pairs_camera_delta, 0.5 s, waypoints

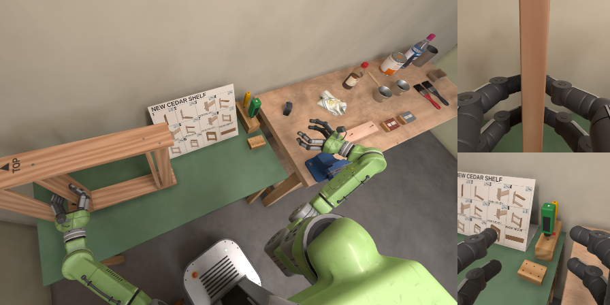R 321 -90 862, -71 -48 52, 69 -61 39, 71, tips 18 -44 147, 18 44 147, -18 44 147, -18 -43 146. L -572 134 746, -39 -85 36, 90 -27 35, 9, tips 18 11 146, 18 -13 146, -18 -13 146, -18 12 145. Base. Camera 1035, 11 -43 -90

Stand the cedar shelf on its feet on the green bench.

R: position x=+2 y=+1 z=+0 rotation rx=+0.0 ry=-0.1 rz=+0.0 grip=+1 index index_x=+0 index_y=+0 index_z=+0 middle middle_x=+0 middle_y=+0 middle_z=+0 ring ring_x=+0 ring_y=+0 ring_z=+0 | L: position x=+137 y=-125 z=-72 rotation rx=-9.3 ry=-18.8 rz=+16.3 grip=-9 thumb thumb_x=+0 thumb_y=-37 thumb_z=-26 index index_x=+0 index_y=+50 index_z=-42 middle middle_x=+0 middle_y=+50 middle_z=-41 ring ring_x=+0 ring_y=-47 ring_z=-38 | base forward=+0 left=+0 turn_left=+0.0
